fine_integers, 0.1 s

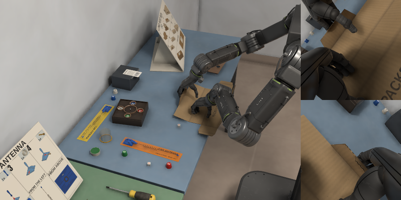R 528 -30 817, -22 -4 -97, 96 16 -22, 65, tips 13 3 105, 18 81 105, 3 80 105, -11 77 102, -23 78 91. L 437 46 793, 1 -1 -100, -94 33 -1, 47, tips 11 -8 104, 18 -67 105, 4 -68 104, -10 -70 102, -23 -72 92. Base. Camera 100 1429 1920, 32 -74 -60, -92 -38 -3
52796,-2961,81719,-19350,-22727,2578,6523,1278,271,10455,1753,8134,10474,321,7973,10532,-1072,7729,10198,-2349,7775,9077,43681,4628,79304,18193,-25611,156,4703,1089,-777,10353,1773,-6694,10463,367,-6786,10437,-1030,-7001,10217,-2316,-7163,9188,0,0,0

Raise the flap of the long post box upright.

50690,-3208,84507,-18748,-23591,2245,5083,1285,275,10456,1757,7331,10573,345,7508,10547,-1058,7587,10173,-2348,7771,9086,43654,4836,78121,18312,-25662,224,4666,1218,-973,10409,1739,-6935,10491,351,-6950,10490,-1026,-6968,10219,-2305,-7162,9189,-21,17,1
